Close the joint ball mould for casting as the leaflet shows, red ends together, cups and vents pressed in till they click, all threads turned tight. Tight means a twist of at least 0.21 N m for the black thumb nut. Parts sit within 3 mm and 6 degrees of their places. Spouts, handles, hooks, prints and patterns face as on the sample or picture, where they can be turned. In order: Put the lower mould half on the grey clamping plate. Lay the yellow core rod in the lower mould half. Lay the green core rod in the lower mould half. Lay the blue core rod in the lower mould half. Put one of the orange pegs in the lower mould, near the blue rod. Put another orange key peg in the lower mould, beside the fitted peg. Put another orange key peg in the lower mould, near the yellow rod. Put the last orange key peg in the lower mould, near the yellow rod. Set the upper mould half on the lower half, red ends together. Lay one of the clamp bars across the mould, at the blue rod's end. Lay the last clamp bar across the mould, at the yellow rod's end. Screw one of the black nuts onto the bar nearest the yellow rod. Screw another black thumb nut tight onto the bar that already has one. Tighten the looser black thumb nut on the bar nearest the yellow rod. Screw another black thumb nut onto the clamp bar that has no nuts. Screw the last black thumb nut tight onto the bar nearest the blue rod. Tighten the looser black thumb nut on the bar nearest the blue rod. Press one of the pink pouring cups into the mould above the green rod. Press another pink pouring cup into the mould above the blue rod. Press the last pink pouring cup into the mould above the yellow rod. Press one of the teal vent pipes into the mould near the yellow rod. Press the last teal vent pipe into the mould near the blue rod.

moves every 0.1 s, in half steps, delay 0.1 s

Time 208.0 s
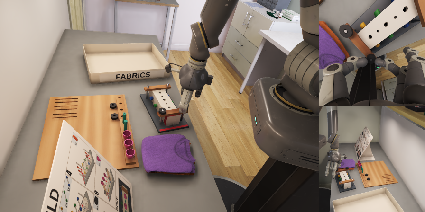C538 R541626410500600499538501592018t500476659i530595676m500518661r470605673e555470366

R498502501500556500500
R498502501500548500500
R498502501502532499500
R498502501500522500500
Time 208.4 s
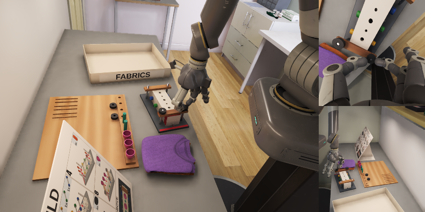C538 R541626410500600500571500571018t500477659i530595676m500518661r470605673e552472361

R498502501500520500500
R500500500500500500500
hold
hold
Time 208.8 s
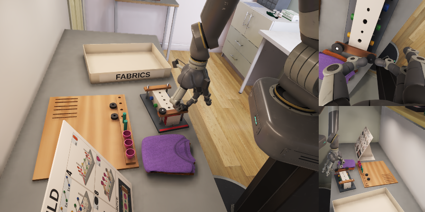C538 R541626410500600500577500564018t500477659i530595676m500518661r470605673e552472360

hold
hold
R498500501500502500500
R498500501500516500500
